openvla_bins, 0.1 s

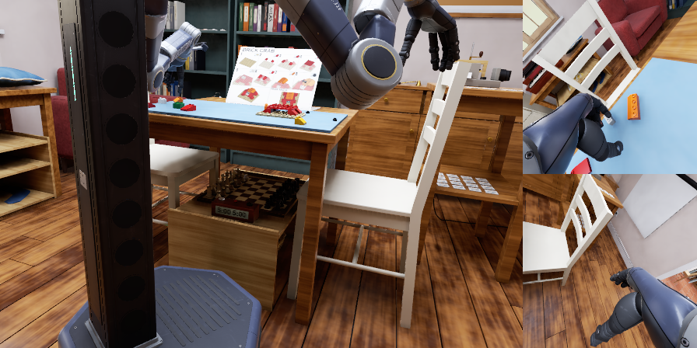R 359 -248 807, -6 95 30, 90 -8 42, 96, tips 15 -12 123, 21 106 124, 4 106 125, -13 107 122, -28 104 102. L -355 -346 1458, -5 96 29, 78 22 -59, 32, tips 15 -14 124, 15 -79 125, 6 -44 74, -10 -40 66, -22 -39 60. Base. Camera 912, 5 -95 -30

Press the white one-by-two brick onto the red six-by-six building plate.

128 128 128 128 128 128 255 128 128 128 128 128 128 128 128 128 128 128 128 128 128 128 115 128 132 129 115 125 84 128 128 128 128 128 128 128 128 128 128 128 128 128 128 128 128 128 128
